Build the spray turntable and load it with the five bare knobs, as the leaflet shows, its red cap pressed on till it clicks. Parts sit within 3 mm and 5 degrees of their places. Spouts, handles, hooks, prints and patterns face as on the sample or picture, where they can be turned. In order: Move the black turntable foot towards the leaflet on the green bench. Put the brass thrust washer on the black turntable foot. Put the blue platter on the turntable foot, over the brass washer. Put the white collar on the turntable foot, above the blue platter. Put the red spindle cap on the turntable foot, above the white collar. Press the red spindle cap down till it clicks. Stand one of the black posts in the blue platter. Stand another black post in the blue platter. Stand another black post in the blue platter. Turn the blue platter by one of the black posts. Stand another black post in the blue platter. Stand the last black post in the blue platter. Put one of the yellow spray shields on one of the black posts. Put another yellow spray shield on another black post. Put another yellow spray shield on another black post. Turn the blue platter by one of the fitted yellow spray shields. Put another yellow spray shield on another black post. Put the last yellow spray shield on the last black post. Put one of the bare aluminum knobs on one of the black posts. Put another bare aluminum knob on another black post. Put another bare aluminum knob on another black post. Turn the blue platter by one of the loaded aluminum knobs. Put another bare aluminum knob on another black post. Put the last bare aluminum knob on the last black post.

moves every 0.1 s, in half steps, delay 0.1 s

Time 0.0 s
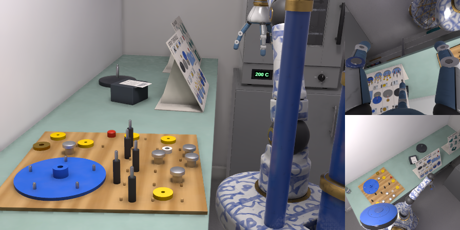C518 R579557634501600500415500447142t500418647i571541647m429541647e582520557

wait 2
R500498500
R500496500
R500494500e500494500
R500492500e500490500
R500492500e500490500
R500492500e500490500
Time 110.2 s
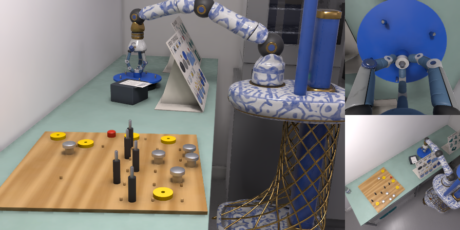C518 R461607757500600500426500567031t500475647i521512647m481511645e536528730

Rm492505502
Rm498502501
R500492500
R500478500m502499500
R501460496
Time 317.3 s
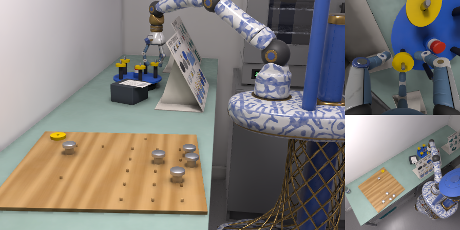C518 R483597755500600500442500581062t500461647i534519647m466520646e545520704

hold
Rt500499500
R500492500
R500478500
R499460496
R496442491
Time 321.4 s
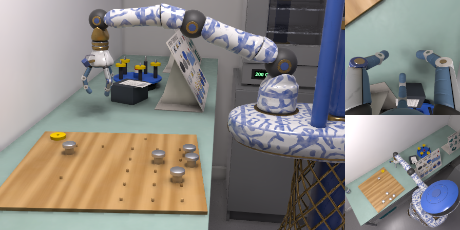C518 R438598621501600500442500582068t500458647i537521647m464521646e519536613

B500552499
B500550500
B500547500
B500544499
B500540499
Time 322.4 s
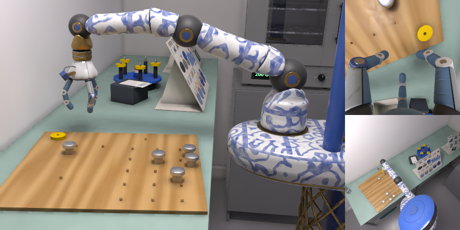C518 R433598578501600500443500582068t500458647i537521647m464521646e514536573

hold
hold
hold
hold
hold
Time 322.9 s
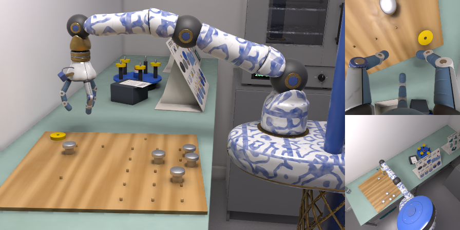C518 R433598576501600500443500582068t500458647i537521647m464521646e513536570

hold
R487504501500500502500
R473510500499500504500
R456518503499500514500
R446524505499500524500
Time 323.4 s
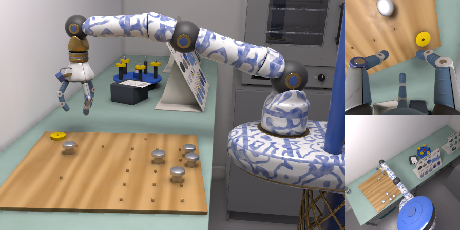C518 R430599575499600500443500582068t500458647i537521647m464521646e511542571

R446522503498500530500
R444524504497500532500
R442526504497500532500
R446532503498500530500
R463540502500500520500
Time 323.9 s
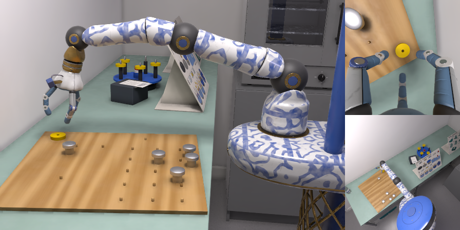C518 R413607576472596497444486582068t500458647i537521647m464521646e511541572

R481540502
R494526501
R498510500
R500500500
hold
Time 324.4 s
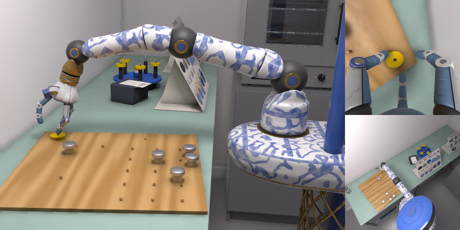C518 R409614576466594497445483582068t500458647i537521647m464521646e511544572

hold
R497514497
R493528492498498500500
R493528494
R498524500500500500500
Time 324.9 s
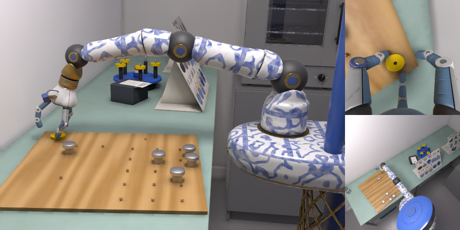C518 R408618575466594496444483581068t500458647i537521647m464521646e510547572

R500518500
R500516500
R500514500
hold
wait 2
Rm498499502
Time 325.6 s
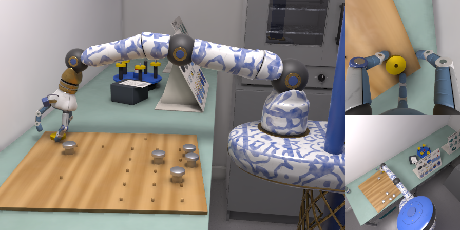C518 R408620575466594496445483582068t500458646i537521647m464522646e509550572

hold
Rt500498501
hold
R498512500t500502501i497499500m501497501
R498508500t500508500i492496500m506495500
R498504500t500512500i489494500m510493500
Rt500513500i489494500m510493500
Rt500502500i498499500m501498500
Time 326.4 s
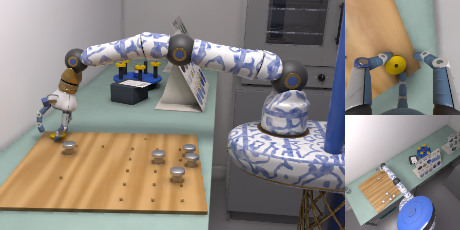C518 R408620575466594497445483582051t500466647i529517647m471518647e509550572

Rt500503498i497498498m504496498
Rt500506497i494496497m508493496
hold
Rt500508498i494496498m508493497
Rm507492498
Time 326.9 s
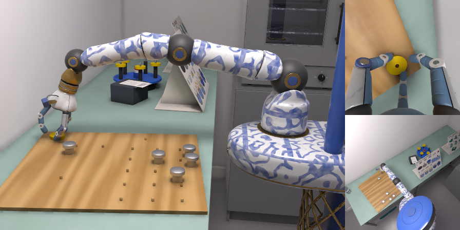C518 R408621575466594496445483582043t500468646i521512644m473518646e509550572

hold
hold
R500494500
R500488500
R502480500
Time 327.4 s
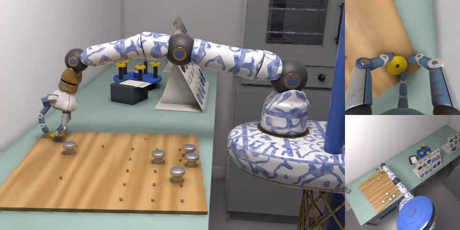C518 R407620575466594496445483582041t500468646i519511644m473519646e509549572

R509478498
R530482492m506490497
R556490485
R571494482
R571498482500500498500
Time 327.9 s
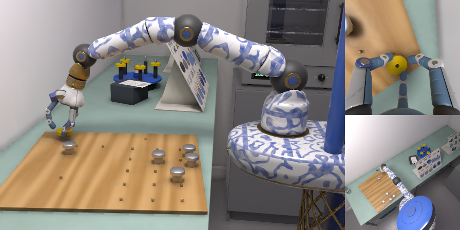C518 R418616573465594496445483582041t500468646i519511644m473518646e516529569

R560508486
R545516489
R526512495
R509504498
hold
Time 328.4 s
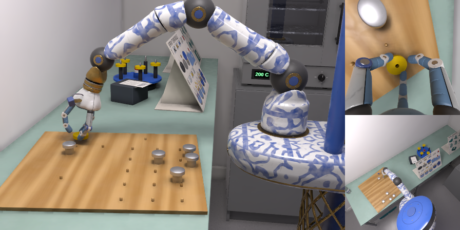C518 R428618571466594496445483582041t500468646i519511644m473518646e521521568

hold
hold
R500506500
R500512500
R500514500
R502514500
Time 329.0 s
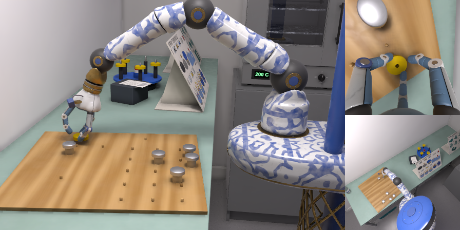C518 R428619570466594496445483582041t500468646i519511644m473518646e521521568

Rm506490497
hold
R500504500
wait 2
Rt500503499m503495499
Rt500499500m500500501
Ri501501500m499500500
